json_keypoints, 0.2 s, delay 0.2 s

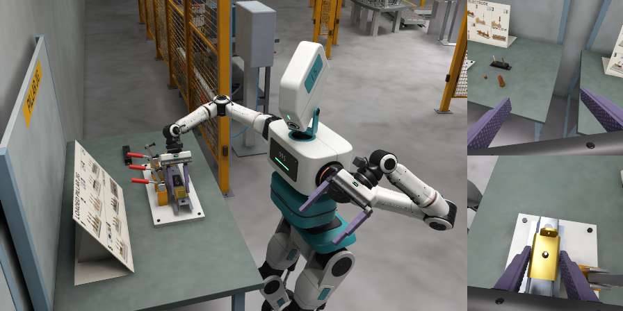R 468 -281 86, 7 51 -86, 99 -13 0, 53. L 264 416 349, 80 5 -60, 20 -96 19, 128. Base. Camera 899 1220 1130, -36 -80 -49, -91 41 1
{"right": {"points": [460.3, -342.7, 188.4, 432.3, -276.7, 85.6, 504.3, -286.0, 85.6]}, "left": {"points": [168.0, 410.1, 420.9, 279.0, 345.1, 363.1, 249.4, 487.5, 335.6]}, "base": [0.0, 0.0, 0.000]}

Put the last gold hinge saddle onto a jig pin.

{"right": {"points": [460.0, -343.1, 177.7, 437.1, -277.6, 74.9, 499.2, -285.8, 74.9]}, "left": {"points": [168.0, 410.2, 420.9, 278.9, 345.2, 363.1, 249.3, 487.6, 335.6]}, "base": [0.1, 0.0, 0.001]}
